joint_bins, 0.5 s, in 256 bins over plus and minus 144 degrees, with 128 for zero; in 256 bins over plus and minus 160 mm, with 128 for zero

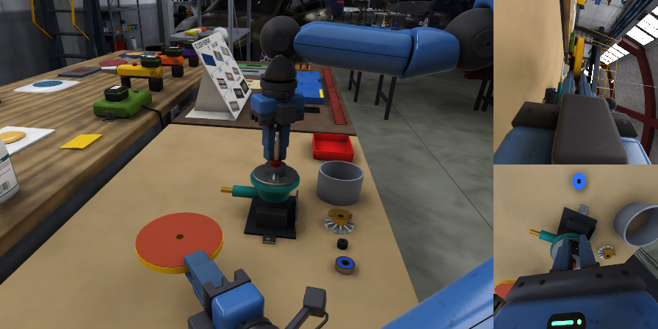R joints -15 17 78 0 -95 -120, 527 -95 123, 0 0 -100, -70 -71 0, 18. L joints 29 9 39 107 -72 -45, 523 230 95, 80 -59 0, 0 0 100, 10. Torso joints 845. Base. Camera 336 523 416, 34 -83 -44, -92 -39 1

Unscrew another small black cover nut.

128 128 128 128 128 135 89 128 128 128 128 128 128 0 128 128 128 128
